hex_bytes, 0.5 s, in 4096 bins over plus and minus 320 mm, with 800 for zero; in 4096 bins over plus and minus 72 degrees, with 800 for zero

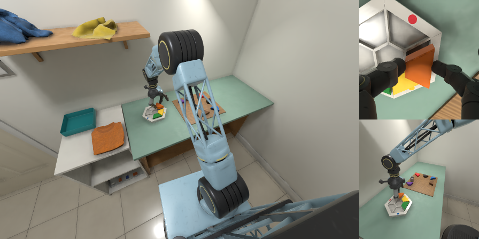R -185 672 757, 3 100 3, 58 -4 81, 37, tips 0 -32 175, 30 95 176, 0 29 178, -30 95 176. Camera 741, 0 75 66, 100 0 0

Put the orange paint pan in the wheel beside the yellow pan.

7FD7FC8417F87F67F1D99800800800800800800800800800800800800
